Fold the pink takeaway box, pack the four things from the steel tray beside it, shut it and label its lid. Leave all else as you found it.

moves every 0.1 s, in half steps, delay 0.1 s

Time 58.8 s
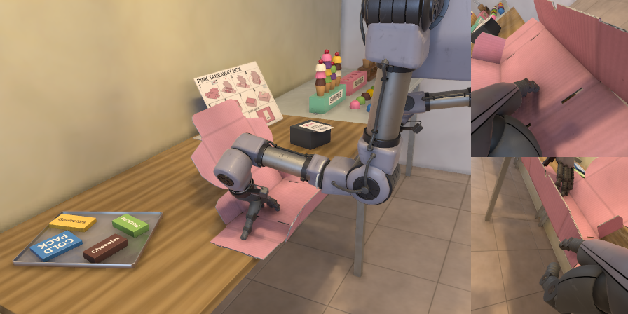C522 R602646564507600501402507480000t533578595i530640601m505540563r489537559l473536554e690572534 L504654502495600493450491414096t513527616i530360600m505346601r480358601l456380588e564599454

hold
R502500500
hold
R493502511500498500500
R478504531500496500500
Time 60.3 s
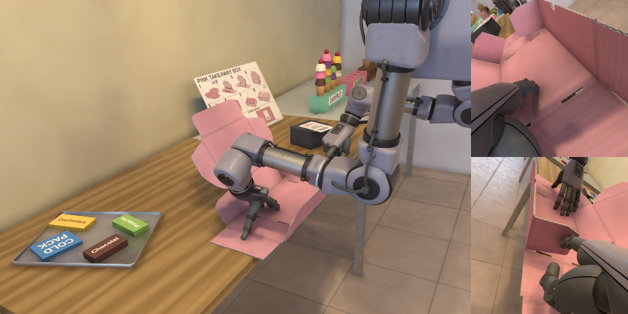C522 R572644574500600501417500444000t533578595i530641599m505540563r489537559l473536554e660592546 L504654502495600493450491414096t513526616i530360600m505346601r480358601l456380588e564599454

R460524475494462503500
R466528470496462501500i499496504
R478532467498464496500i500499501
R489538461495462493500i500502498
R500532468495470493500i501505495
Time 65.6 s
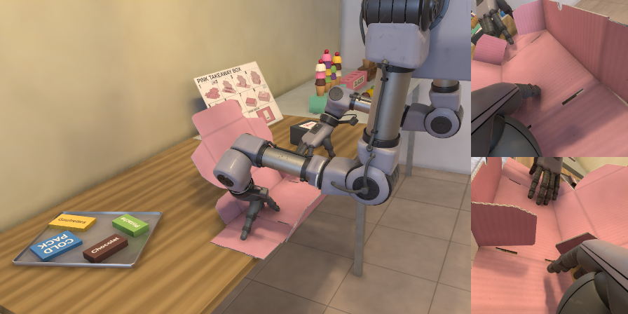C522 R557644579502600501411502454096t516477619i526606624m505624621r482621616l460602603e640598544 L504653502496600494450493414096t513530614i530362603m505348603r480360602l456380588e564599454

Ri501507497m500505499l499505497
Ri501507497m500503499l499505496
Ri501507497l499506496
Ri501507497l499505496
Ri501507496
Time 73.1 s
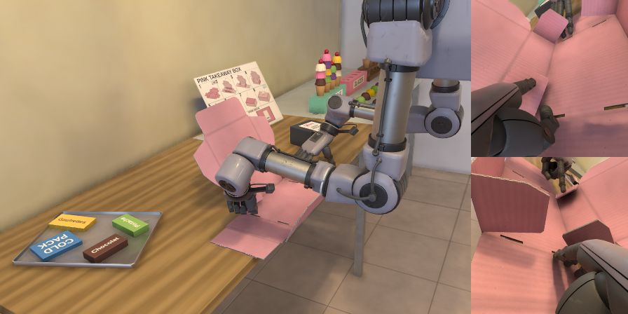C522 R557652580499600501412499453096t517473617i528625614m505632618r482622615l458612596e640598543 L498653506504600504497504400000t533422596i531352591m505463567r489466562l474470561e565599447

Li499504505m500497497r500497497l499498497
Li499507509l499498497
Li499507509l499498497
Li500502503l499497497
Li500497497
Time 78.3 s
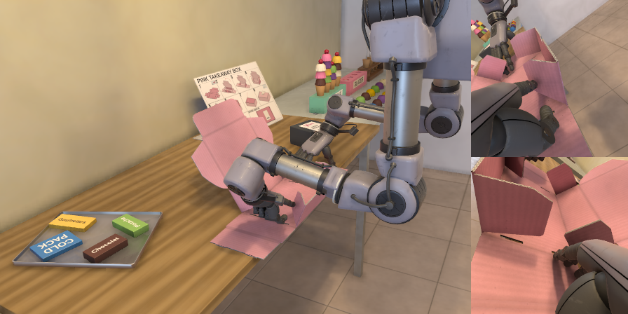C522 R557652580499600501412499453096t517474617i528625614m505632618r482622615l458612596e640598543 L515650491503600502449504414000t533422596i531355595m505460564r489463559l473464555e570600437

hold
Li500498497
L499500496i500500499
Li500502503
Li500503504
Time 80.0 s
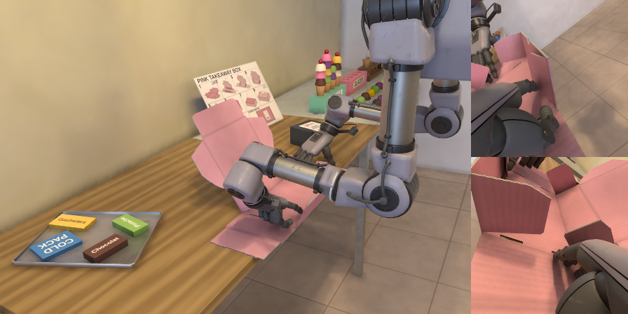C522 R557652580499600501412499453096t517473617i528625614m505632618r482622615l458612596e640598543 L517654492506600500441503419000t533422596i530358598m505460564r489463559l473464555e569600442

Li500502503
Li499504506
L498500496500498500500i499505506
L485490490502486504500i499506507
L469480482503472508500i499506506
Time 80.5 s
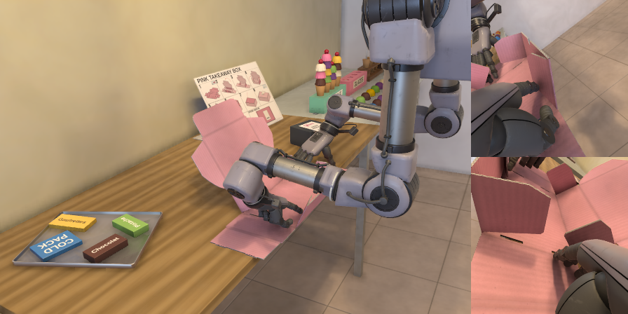C522 R557652580499600501412499453096t517474617i528625614m505632618r482622615l458612596e640598543 L517653493506600500442504419000t533422596i530360601m505460564r489463559l473464555e569600442

L468478470501466508500i500503503
L475482465501464506500i501495495
L482484458499462504500i501495495
L488484453496462502500
L495482444496462502500i500498498
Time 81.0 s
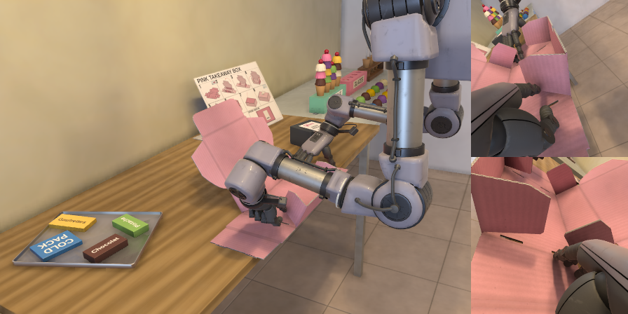C522 R557652580499600501412499453096t517473617i528625614m505632618r482622615l458612596e640598543 L511649486501600502467502406000t533422596i530360602m505460564r489463559l473464555e571599428

L496484440494466503500
L476496443496474501500
L452512454498484500500
L449530466498492500500
L465542482
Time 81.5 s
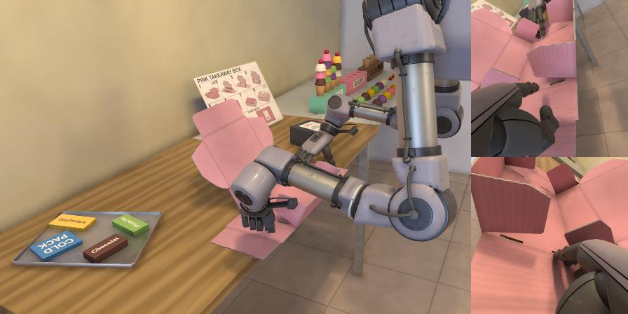C522 R557652580499600501412499453096t517474617i528625614m505632618r482622615l458612596e640598543 L506647473500600498493498400000t533422596i530359600m505460564r489463559l473464555e570593409

L485546494
L494538497
L500524498
Li500499499
Li500498497
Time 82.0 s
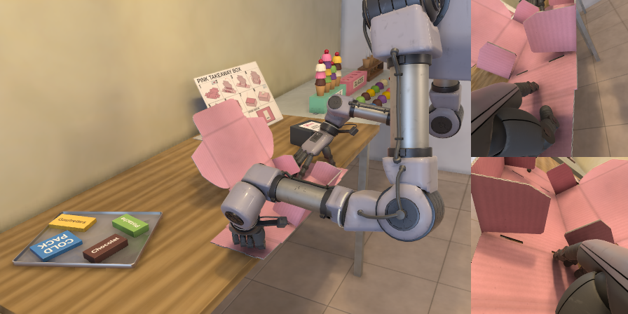C522 R557652580499600501412499453096t517473617i528625614m505632618r482622615l458612596e640598543 L501656471500600498494498400000t533422596i530357598m505460564r489463559l473464555e567594411

Lt500502499i501496495
R505528495 Lt500505502i501496494
R507504495 Lt500505501
R512480496499502492500 Lt500504501i500497496
R528470496491508493500m500499500 Lt500503500i500500501
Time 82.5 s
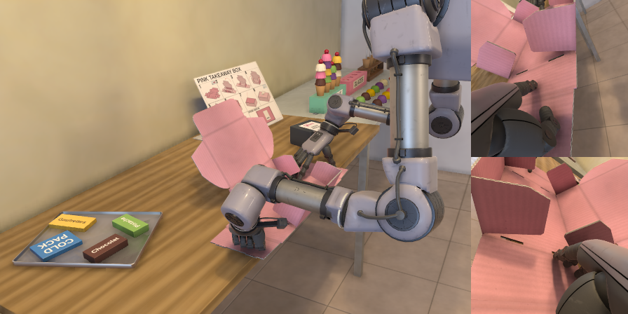C522 R557651580500600501412500453096t516477619i528625614m505629620r482622615l458612596e640598543 L501656471500600498494498400002t533424594i531355595m505460564r489463559l473464555e567594411

R550468500481514494500m500504497 Lt499501498i500502503
R571478503473520493500 Lt499498496i499505506
R579486504469522494500 Lt499495493i499505506
R581490502467524494500 Lt500495496i499506506
R575490500469522496500 Lt501497501i499507507
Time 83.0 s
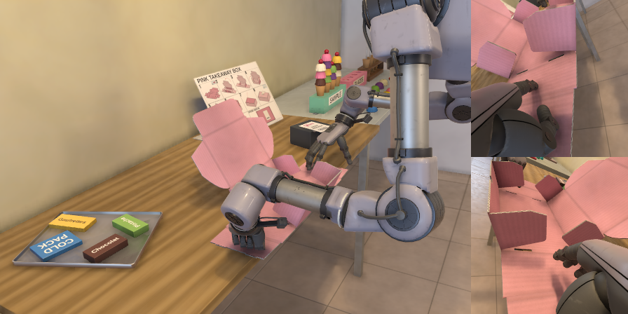C522 R572645579504598481406497467096t516483621i528625614m505630619r482622615l458612596e658591554 L501656471500600498494498400000t532423589i530357597m505460564r489463559l473464555e567594411

R548494500480514499500 Lt501499504i499508508
Lt501501504i499510510
Lt500501503i499511511
Li499512511
Lt500500502i499511510
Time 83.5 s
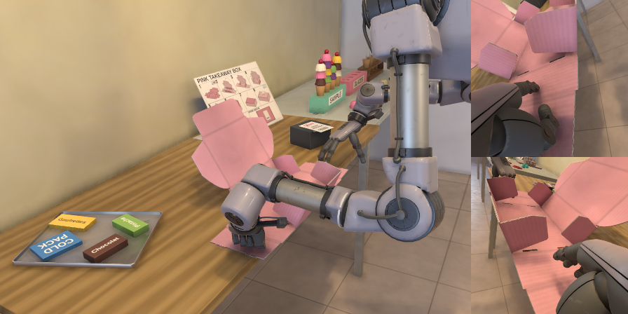C522 R580643579503595469403495476096t516483621i528625614m505630619r482622615l458612596e672581565 L501656471500600499494499400000t533422593i530359600m505460564r489463559l473464555e567594410

Li499507507
Li499505505
R500502498 Lt500500501i500503503
Li500500499
Li500498498
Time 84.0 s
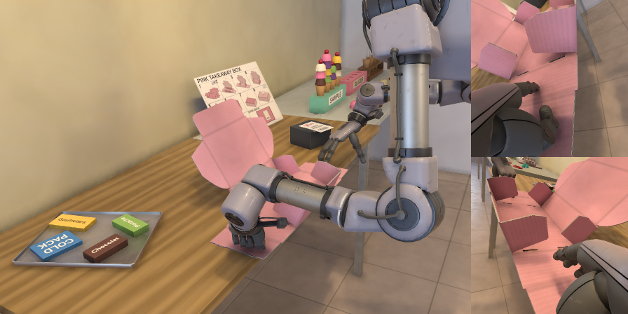C522 R580643579503595469403495476096t516483621i528625614m505630619r482622615l458612596e672581565 L501656471500600499494499400000t533422595i530359600m505460564r489463559l473464555e567594410

hold
Lt500500499i500503503
Rt508499500i499488507m500485506r502484506l501496504 Lt500503500i500501501
Rm500484507 Lt500504501
Rm500483506r502484506l503488507 Lt500500499i499505505
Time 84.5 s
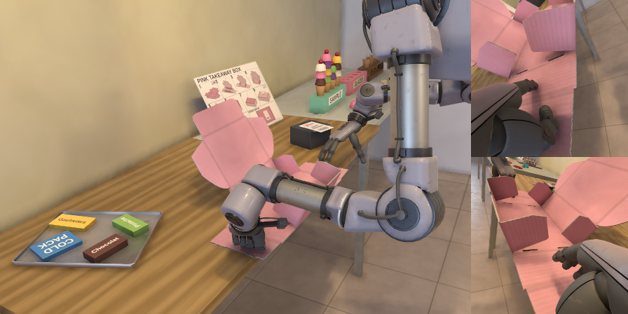C522 R580643579503595469403495476096t520483622i527619618m505622622r483613619l458610598e671581565 L501656471500600498494498400000t533423595i530356597m505460564r489463559l473464555e567594410

Rm500483504r502484504l503488507 Lt500498498i499507507
Rm500483503r502484503l503487506 Lt500497495i499509509
Rm500483502r502483502l503487505 Lt500499499i499511511
Rm500483501r501483500l503487504 Lt500500502i499510510
Rm500483499r501484499l503486503 Lt500500503
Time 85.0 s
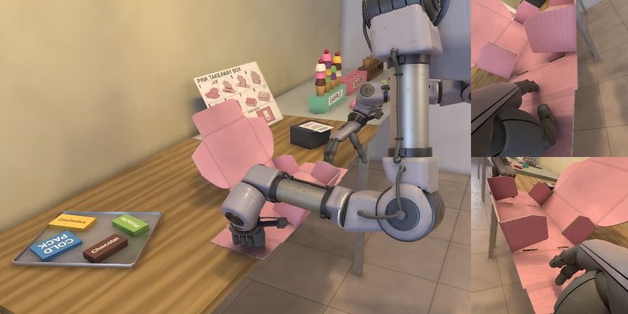C522 R580643579503595469403495476096t524483621i527613621m505595628r486588625l463591607e671581565 L501656471500600499494499400000t533421592i530359600m505460564r489463559l473464555e567594410

Rm500483498r501484498l503486502 Lt500500502i499510510
Rm500484497r501484497l503486501 Lt500500501i499510509
Rm500484496r501485496l503486500 Li499509509
Rm500485495r501485495l503486499 Li500504504
Rm500485494r501486494l503487498 Li500502501
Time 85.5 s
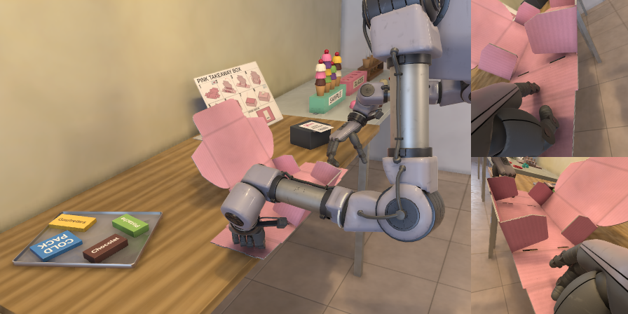C522 R580643579503595469403495476094t524483621i527613621m505569624r488562620l467568610e671581565 L501656471500600500494500400000t533422595i530360601m505460564r489463559l473464555e567594410

R492498497494506499500m500486493r501486493l503487497 Li501495494
R479490497482514498500m500487492r501487492l503487496
R467484496472520500500m500487491r501488491l503488495 Li501495494
R463482497468522500500m500488491r501488491l502488494 Lt500500499i501496494
R465484494468524500500m500489490r501489490l502489494 Lt500502500i500497496
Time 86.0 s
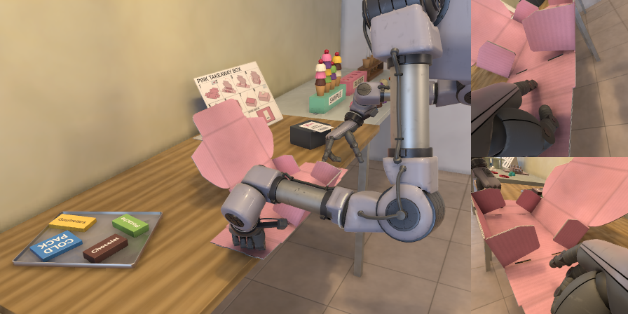C522 R575641577500590456401493486082t524483621i527613621m505547612r490541608l472548604e669582566 L501656471500600498494498400000t533421595i531354594m505460564r489463559l473464555e567594410

R465484494468524500500m500490489r501490489l502489493 Lt500505502i500502502
R463484495468524500500m500491489r501491489l502490492 Lt500508503i500503504
R465484494470522500500m500492489r500492488l502490492 Lt500508504i499506507
R465486492470522500500m500493488r500494489l502491491 Lt500505502i499507508
R467486492470522500500m500494489r500496491l501493492 Lt500500498i499508508
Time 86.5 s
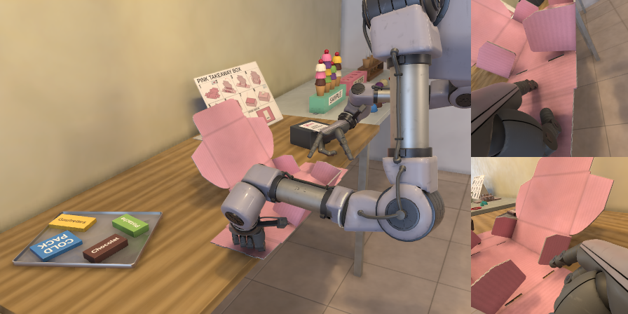C522 R565636575487572432401493511075t524482621i527613621m505530593r491524589l475529591e664585567 L501656471500600498494498400005t533428596i530357597m505460564r489463559l473464555e567594411

R465486492470524500500m500497491r500499493l501496494 Lt500497495i499510509
R467486492468524500500m500499493r500500494l500498495 Li499511510
R467486492470522500500m500501495r500501495l500499496 Li499511511
R466484490470522500500m500501495r500501495l500500496 Li499509509
R464486489470524500500m500502495r500501495l500500496
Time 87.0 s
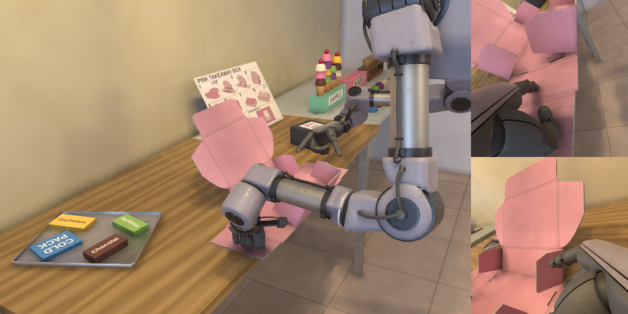C522 R556631573474554420405499530073t524482621i527613621m505528582r490524579l476525583e661587565 L501656472500600499494499400001t533425591i530359600m505460564r489463559l473464555e567594411

R466486490468524500500m500502495r500501495l500500496 Li499510509
R462486489468524500500m500502496r500502496l500500496
R458484485470522500500m500502496r500502496l500500496 Li499509508
R457488477470522500500m500502496r500502496l500500496
R462494473472520500500m500503496r500502496l500500496 Li499508507
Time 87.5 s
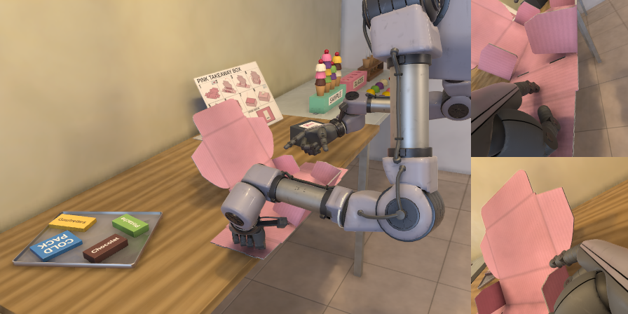C522 R546627570457531415413510548075t524482621i527613621m505531574r490526572l476525576e657591559 L501656472500600500494500400000t533425591i530360601m505460564r489463559l473464555e567594410

R470506470480516501500m500503496r500502496l500501496
R476518467m500503496r500503496l500501496
R482530472498502500500m500503496r500503497l500501496
R490536485m500503497r500503497l500501496
R501530494m500503497r500503497l500501496 Li499509509
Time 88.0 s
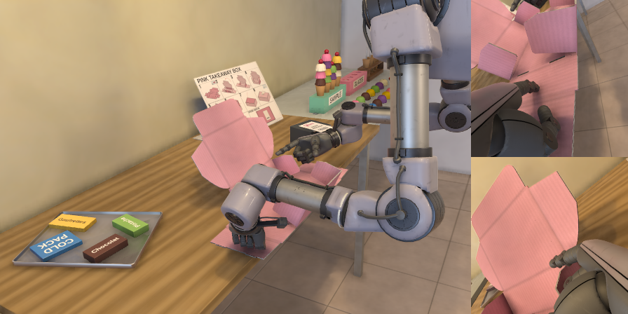C522 R539630563449520416417516554077t524483621i527613621m505536568r490530566l476526569e650595547 L501656471500600499494499400000t533425591i530359600m505460564r489463559l473464555e567594410

R513518492m500503497r500503497l500502497 Li499510509
R522512485i500499500m500503497r500503497l500502497 Li499510509
R526510484497500494500i500498501m500502499r500503497l500502497
R524512485i500498501r500503497l500502496
R524512485r500503497 Li499509508
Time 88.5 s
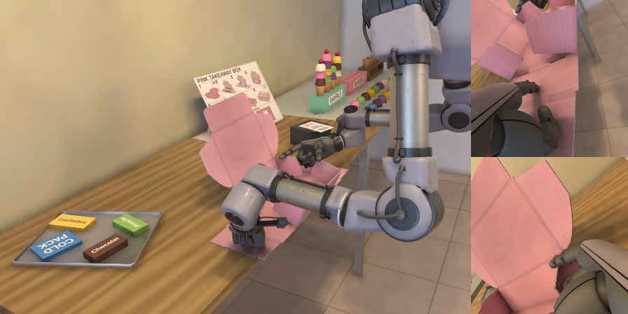C522 R542632561449521416417515554079t524483621i527612622m505540564r489535561l475529564e652595546 L501656472500600500494500400000t533425591i530360601m505460564r489463559l473464555e567594410

R522512485495500495500i500501500l500502497
R522512485495500493500i500504498l499502497
R520512485495500491500i501507497l499502497
R521514487495500491500i501507497l499502497 Li499509508
R517516490498500498500l499502497
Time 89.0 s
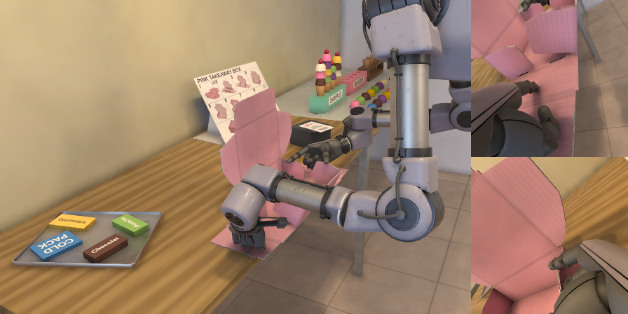C522 R547634557450521416418519554078t524483621i526611622m505540564r489538558l474532559e656594543 L501656472500600500494500400000t533425591i530360601m505460564r489463559l473464555e567594410

R509518495505500507500i501507497l499503497
R504516499507500509500i501507496
Ri501507496l499502498
R502510500t497501501
R502510498498500498500t494501501
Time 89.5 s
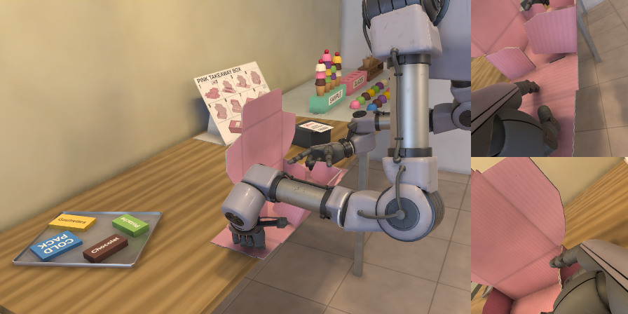C522 R548636557448521417417512555080t527482621i527613621m505540564r489538558l473536554e658593543 L501656472500600500494500400000t533425591i530360600m505460564r489463559l473464555e567594410

Li499508508
hold
hold
Rt495503502
Rt496509503 Li499508507
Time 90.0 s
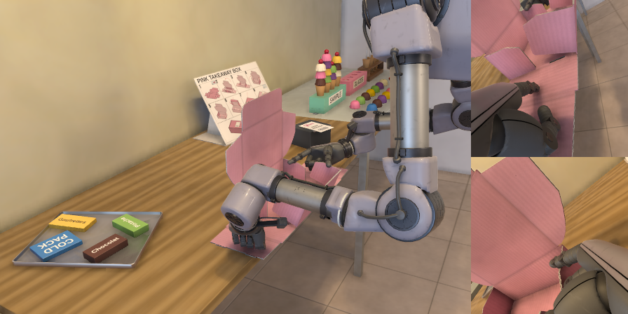C522 R548636557448521417417511555079t527483621i527613621m505540564r489538558l473536554e658593543 L501656472500600500494500400000t533425591i530359600m505460564r489463559l473464555e567594410

Li499506506
Li499505505
hold
Li499504504
Li500504503
Li500503503
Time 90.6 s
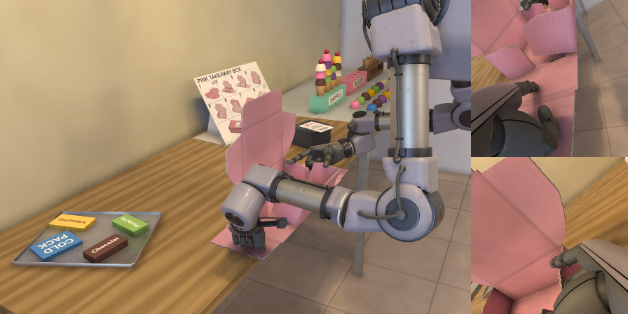C522 R548636557448521417417511555071t527491624i527613621m505540564r489538558l473536554e658593543 L501656471500600499494499400001t533425591i530358599m505460564r489463559l473464555e567594410

Li499505505
Li499508508
Li499510510
Li499511511
Rt496509500i500499500 Li499511510
Rt497517501i500502500 Li499511510
Ri501505498 Li499510509
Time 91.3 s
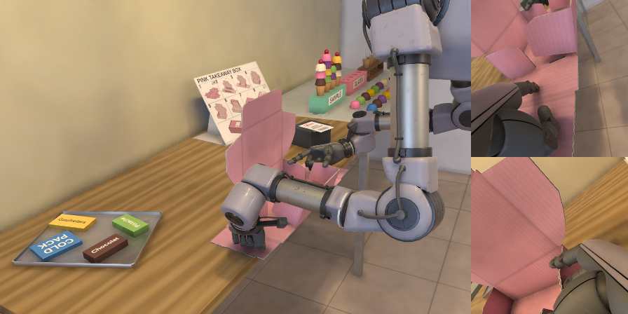C522 R548636557448521417417511555064t527497624i527611622m505540564r489538558l473536554e658593543 L501656472500600500494500400000t533425591i530360601m505460564r489463559l473464555e567594410

hold
Rt497506499i501510495 Li499508507
Rt498507498i501510495
Rt498508498 Li499507506
hold
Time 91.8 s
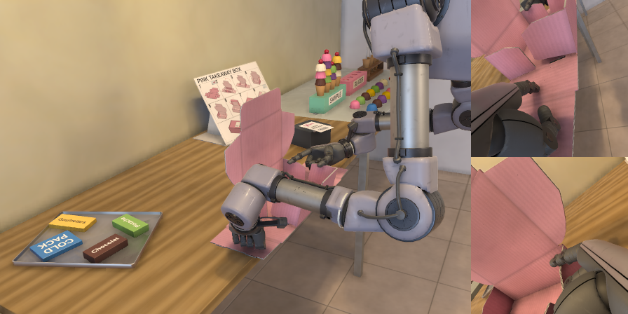C522 R548636556448521417417511555050t527513623i527615620m505540564r489538558l473536554e658593543 L501656472500600500494500400000t533425591i530360601m505460564r489463559l473464555e567594410

hold
hold
Li499508508
R495508491 Li499507508
R489508481 Li499507507
R484510474498498496500 Li499508508
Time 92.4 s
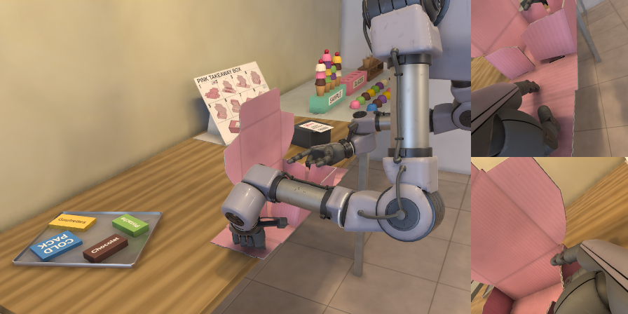C522 R548636556448521417417510555047t527517623i527617619m505540564r489538558l473536554e657594543 L501656472500600499494499400001t533425591i530359600m505460564r489463559l473464555e567594410

R484510474 Li500502502
R485508476 L501506494496500501500i501495494
R487508476 L501502492
R492514483t499505498i500499500 L506476487i501495494
R499522490t499508497i499495503 L516450482498498500500i501496494
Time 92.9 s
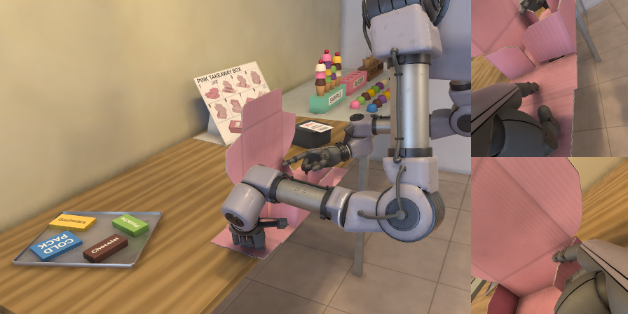C522 R543636550448522417417510555051t526516623i528623616m505540564r489538558l473536554e653595536 L501656471500600499494499400002t533425591i530357598m505460564r489463559l473464555e567594410

Rt498509496i499493504 L540460465500486500500i500499499
Rt498508496i500498501 L562486450502474502500i500502502
Rt498507496 L583506439506464501500
Rt498507495 L587512438506462501500i500503504
L583514441506462501500i500503503
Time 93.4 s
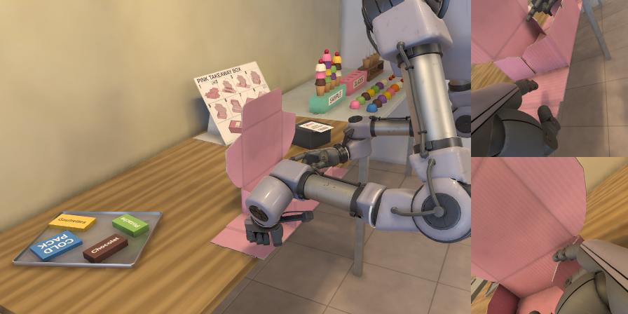C522 R542637549448522418417507555039t525528617i528623615m505540564r489538558l473536554e652596535 L512650462499600500510501401002t533425591i530357597m505460564r489463559l473464555e578584393

Rt498503497 L580518449506462501500
Rt499504496 L569530471502464500500
Rt499505495 L552542495498466498500
Rt499505494 L537554521496470497500
Rt499505494 L526556531494474497500
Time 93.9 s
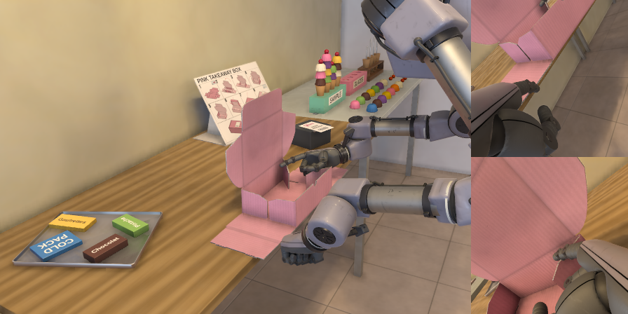C522 R542637549448522418417508555032t525535611i528624615m505540564r489538558l473536554e652596535 L530656453498600503542504409000t533425591i530360601m505460564r489463559l473464555e603574392

Rt499505494 L513538524494484499500
hold
hold
hold
L502500498
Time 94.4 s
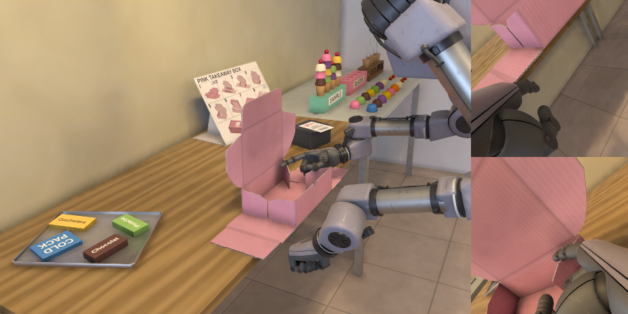C522 R543637549448522418417507555027t525540603i528623615m505540564r489538558l473536554e652596535 L534664457499600500553500415000t533425591i530360600m505460564r489463559l473464555e611579407

hold
L502500498
L504500498
hold
L502500498
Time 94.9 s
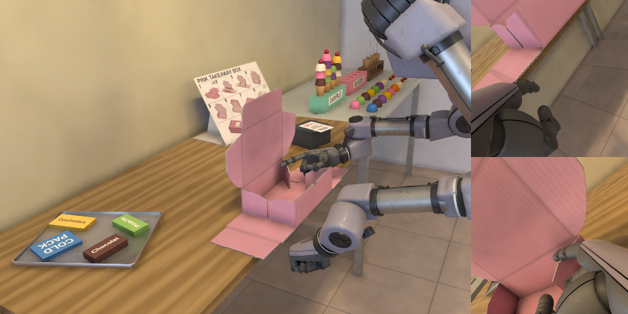C522 R543637549448522418417507555027t525540603i528623615m505540564r489538558l473536554e652596535 L534664457499600500553500415000t533425591i530360600m505460564r489463559l473464555e611579407

hold
hold
L489500506
L476500513
L466500520
L468498518
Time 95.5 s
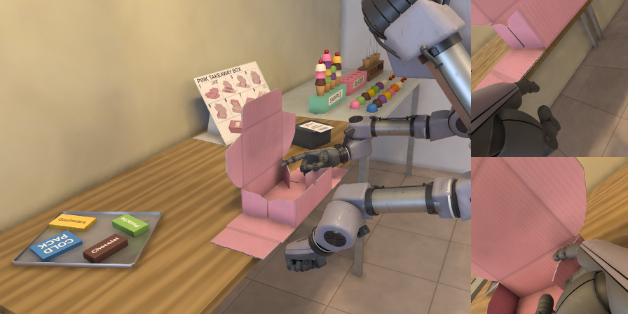C522 R543637549448522418417507555027t525541603i528623615m505540564r489538558l473536554e652596535 L531664460499600500553500415000t533425591i530360600m505460564r489463559l473464555e610581408

L470498518
L472500516
L481500511
L490496503i500498499
L492478499500504500500
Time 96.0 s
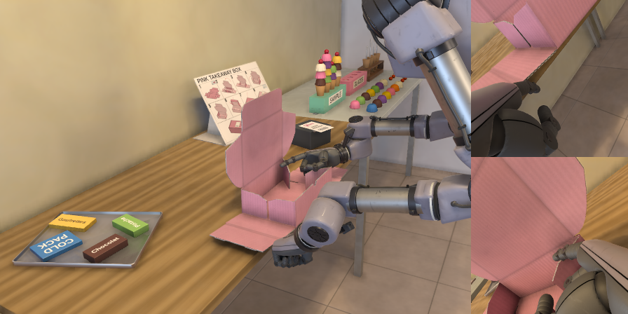C522 R543637549448522418417507555027t525541603i528624615m505540564r489538558l473536554e652596535 L525664463500600499552500415000t533425591i530361602m505460564r489463559l473464555e605585412

Rt499502497 L487460496500510500500i500498498
Rt499503494 L483452494500520500500i500498498
Rt499503493 L479452497502526500500i500498497
Rt499502494 L479454507502528500500i501496495
L480456517500528498500i501495494
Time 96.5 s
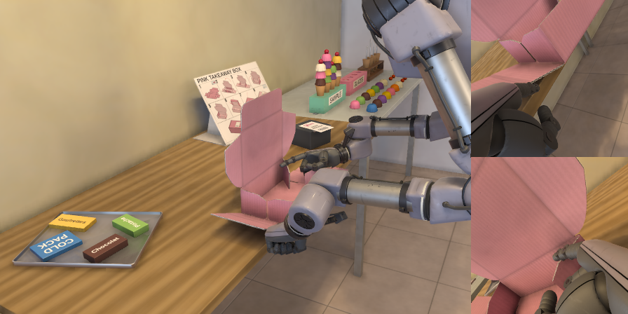C522 R543637549448522418417507555024t525543597i528624615m505540564r489538558l473536554e652596535 L521654463499600500539500408000t533425591i530360601m505460564r489463559l473464555e599585405

L483460524500528498500i501495494
L486462530502526500500i501495494
L490466536502528500500i501496494
L497470543500526500500i501496494
L504478548500524498500i501496494
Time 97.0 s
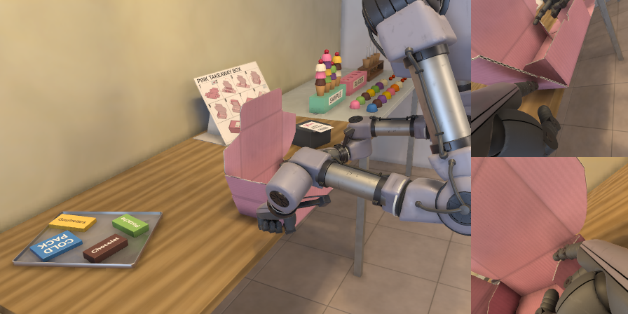C522 R543637549448522418417507555024t525543595i528624615m505540564r489538558l473536554e652596535 L517644471499600500515500401002t533425591i530357598m505460564r489463559l473464555e589589405

L512486545502520498500
L510494529502514498500i501495494
L507502511i501495494
L494514489502502500500i501495494
L480524468504502499500i501495494
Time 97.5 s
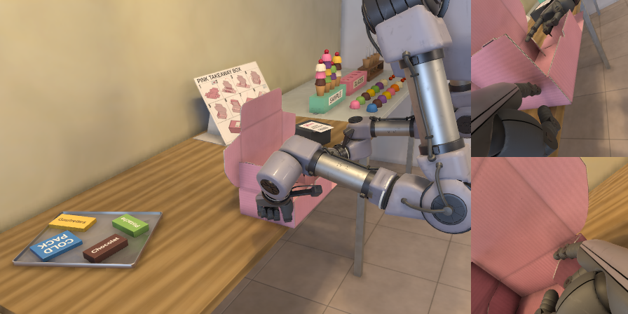C522 R543637549448522418417507555025t525543595i528624614m505540564r489538558l473536554e652596535 L517642476500600502504502400000t533425591i530361602m505460564r489463559l473464555e586593412

L462532455506510501500i501496494
L450534454512516500500i500499498
L444538461514522500500i500500499
L448534470514520498500i500501502
L463522481510514499500
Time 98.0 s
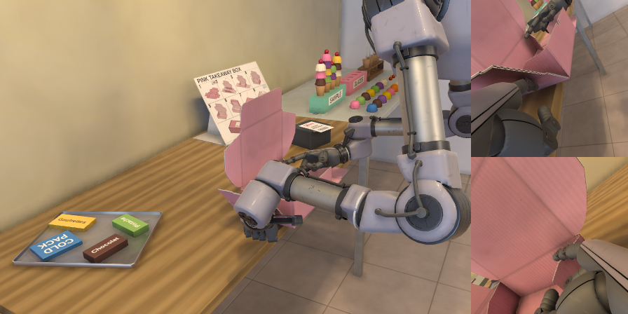C522 R543637549448522418417507555024t525543595i528624615m505540564r489538558l473536554e652596535 L507650468501599510492510401001t533425591i530358598m505460564r489463559l473464555e570587397

L485508490i500501502
hold
Li500501501
hold
R508516501 L500498498502502500500t495525523i497523517m500501520r501502519l501504514
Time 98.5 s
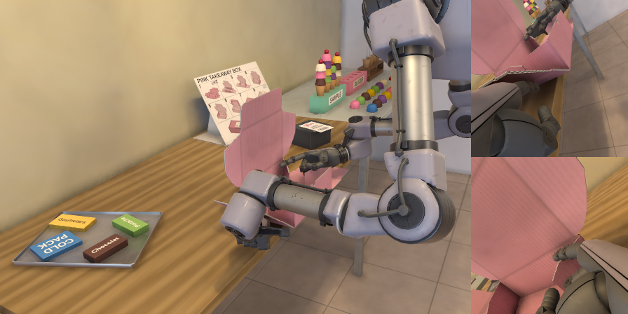C522 R542637549448522418417507555023t524544594i528624615m505540564r489538558l473536554e652596535 L503652466502599514488514402000t533425591i530360600m505460564r489463559l473464555e563586395

R520516516 L494492501514510496500t485555533i494554526m500473556r499478555l499491542
R528514529493500495500 L486486504525516491500t488554528i495550521m500460556r497456559l492455552
R521514525500500502500 L480480505529520488500t487538512i496535508m500460536
R512514515505500507500 L479478507531522488500t493517502i499515500l494470512
R505512505503500506500 L479480507531522488500t495508501m500493502r499491501l498489500
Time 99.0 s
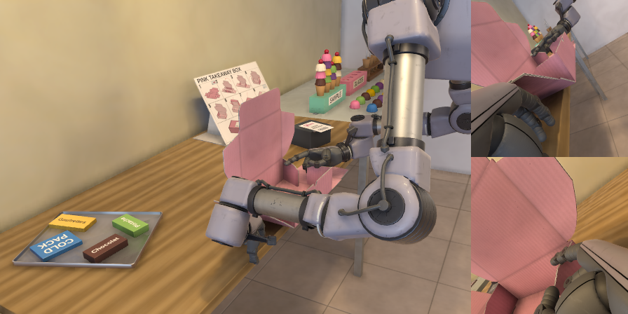C522 R545637553447522418416503554018t526546593i527617619m505540564r489538558l473536554e655595540 L501648468510595529478530407047t519481624i524415626m505424624r487424621l466425610e554584393

Rm500500499 L479480507531520488500r500497500l499495500
Ri500499500 L481482507531520488500
Ri500497502 L483482506530520486500
Ri500496502 L481482507530522486500
L481482507531522488500
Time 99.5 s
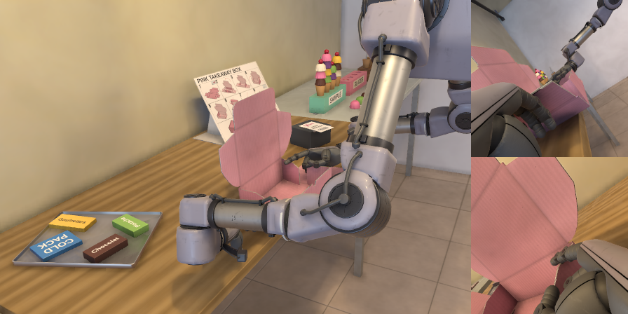C522 R545637554447522418416500554018t526546593i527616620m505540563r489538558l473536554e655595541 L496643471527582551467557425052t515487625i524420625m505420625r486419621l465419610e541584399

L481482509531522488500
L483484508527518488500
L491490505515512494500
hold
hold
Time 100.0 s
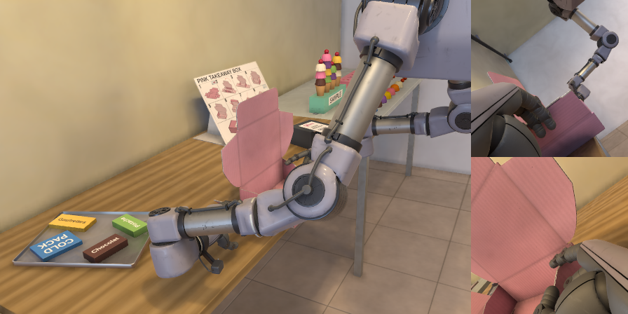C522 R545637554447522418416501554016t526545593i527612621m505540563r489538558l473536554e655595541 L492638473541567562462574445052t515487625i524420625m505420625r486419621l465419610e528585413

hold
hold
hold
R506510499500500502500
R506510499502500504500
hold
